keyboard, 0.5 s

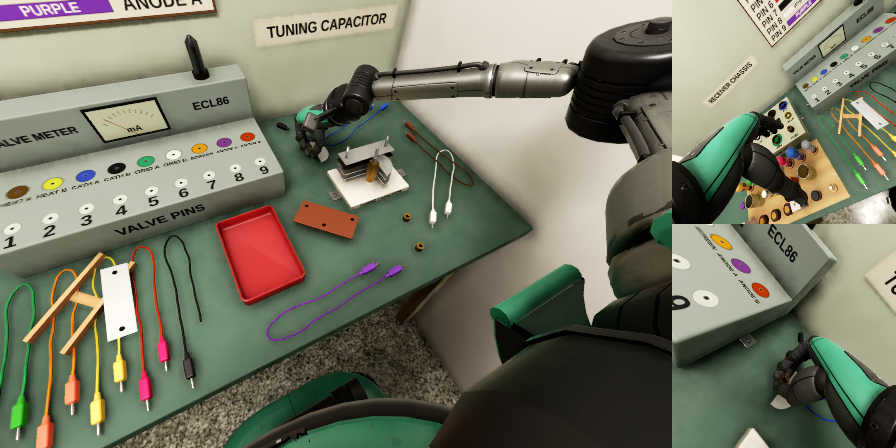R -29 441 521, -2 100 3, -73 -4 68, 4, tips 16 36 124, 23 50 124, 6 60 126, -10 43 56, -22 42 51. L -454 189 -25, 0 100 0, 46 0 -89, 96, tips 15 12 123, 21 -106 124, 4 -106 125, -13 -107 122, -28 -104 102. Base. Head -28 47. Camera 1260, 6 81 58, 100 -7 0

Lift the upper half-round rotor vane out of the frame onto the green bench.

R> f2 z2 thumb 1 -12 3 index 0 2 1 middle 0 10 4
